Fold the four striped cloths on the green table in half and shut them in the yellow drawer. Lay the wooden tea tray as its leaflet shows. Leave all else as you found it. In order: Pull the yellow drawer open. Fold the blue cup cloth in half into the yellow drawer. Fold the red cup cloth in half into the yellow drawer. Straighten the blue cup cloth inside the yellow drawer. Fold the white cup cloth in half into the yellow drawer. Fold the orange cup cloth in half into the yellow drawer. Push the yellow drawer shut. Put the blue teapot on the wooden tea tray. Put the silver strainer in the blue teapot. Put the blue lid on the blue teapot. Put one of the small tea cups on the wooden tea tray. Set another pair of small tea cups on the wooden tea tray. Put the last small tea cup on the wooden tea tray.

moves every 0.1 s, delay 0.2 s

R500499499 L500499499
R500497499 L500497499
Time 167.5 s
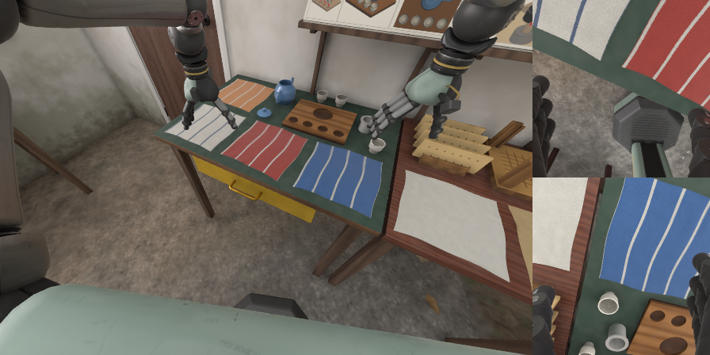C552 R586578349500600500401500514126t500425645i523574647m500574647r477574647e607502277 L456594380500600499599500485126t500576645i523426647m500426647r477426647e419508316

R499490499e498492503 L499491499e502493502
R499482499e499483503 L499482498e502484502
R499476498e498478502 L500475498e503478501
R500473498e496477502 L500472498e504478501
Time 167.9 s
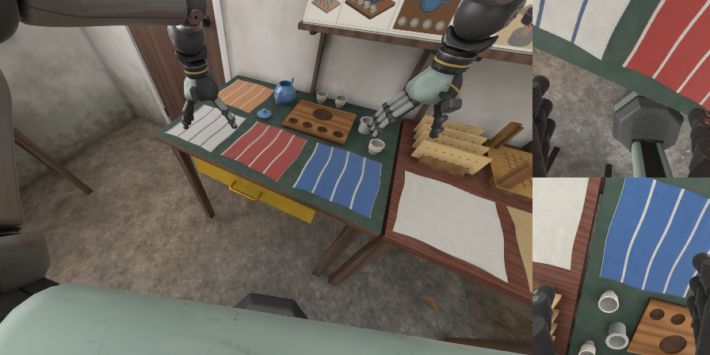C552 R586577349500600500401500514126t500425645i523574647m500574647r477574647e607503277 L456594380500600499599500485126t500576645i523426647m500426647r477426647e419509315

R500475499e496478502 L500475499e504480501
R500478499e497480503 L500478500e504481502
R500479499e498481503 L500480499e503481502
R499482499e499482503 L500482499e502482502
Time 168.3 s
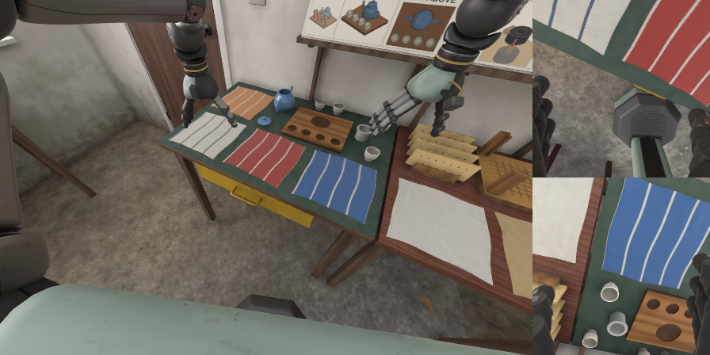C552 R587576349500600500401500514126t500425645i523574647m500574647r477574647e607502277 L456592380500600499599500485126t500576645i523426647m500426647r477426647e419508315

R499488499e501486504 L499487499e501486503
hold
R500499499
hold
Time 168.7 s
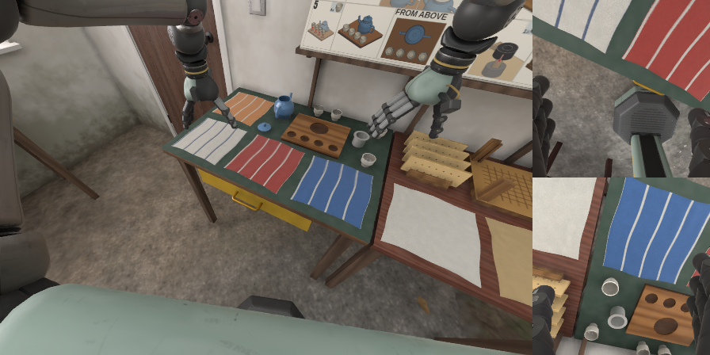C552 R586578349500600500401500514126t500425645i523574647m500574647r477574647e607503277 L456594381500600500599500485126t500576645i523426647m500426647r477426647e419508316

hold
hold
L500499498 B498501498
B492507489
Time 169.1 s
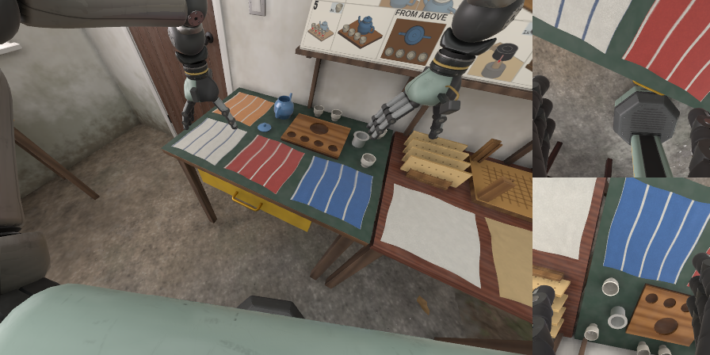C552 R586578349500600500401500514126t500425645i523574647m500574647r477574647e607502277 L456594380500600499599500485126t500576645i523426647m500426647r477426647e419508316

B482516476
R498497496 B471525462
B463533452
B458538444
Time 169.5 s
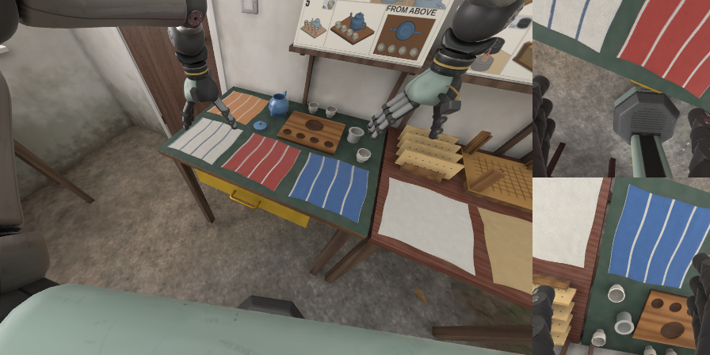C552 R586578348499600500401499514126t500425645i523574647m500574647r477574647e607502278 L455595380500600499599500485126t500576645i523426647m500426647r477426647e418507314

B455541440
B456540440
B459538444
B464533450
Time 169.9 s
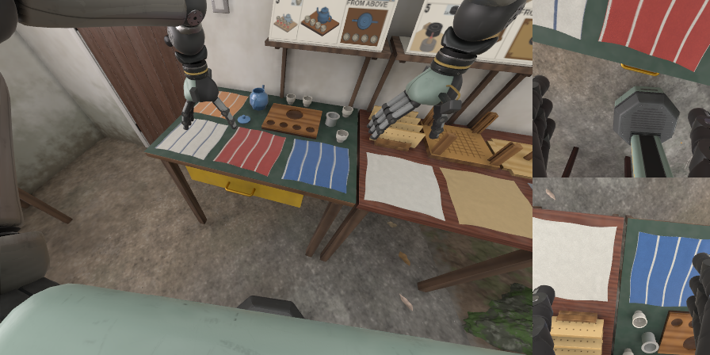C552 R586577349500600500401500514126t500425645i523574647m500574647r477574647e609502282 L456594380500600500599500485126t500576645i523426647m500426647r477426647e419508317

B472525461
B482516474
B492507489
hold
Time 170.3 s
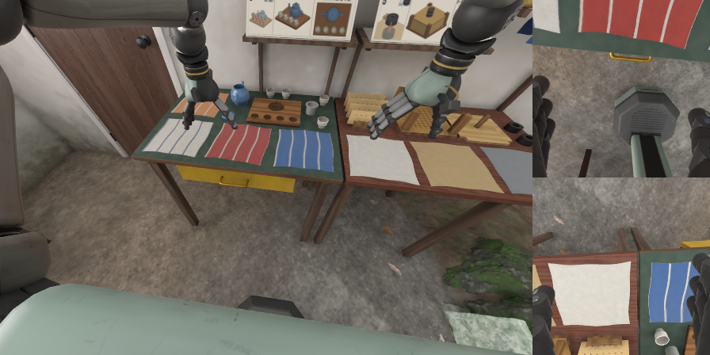C552 R587577349500600501401500514126t500425645i523574647m500574647r477574647e609503280 L456594381500600500599500485126t500576645i523426647m500426647r477426647e420508317

hold
hold
hold
hold
